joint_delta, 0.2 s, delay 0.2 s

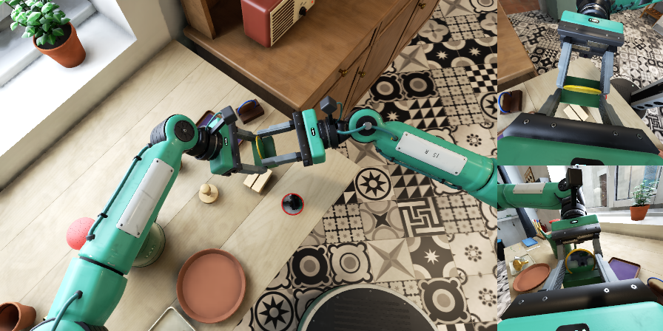R joints 67 -16 -72 60 -60 37 -62, 522 422 189, -21 96 -17, 98 22 1, 59. L joints -31 98 22 100 142 -64 100, 517 439 159, 17 -71 -68, -98 -22 -1, 69. Torso joints 622. Camera 234 383 816, 36 11 -93, 9 -99 -8

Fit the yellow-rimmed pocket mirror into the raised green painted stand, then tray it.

R504500497499498501506513 L502498501499502498499481
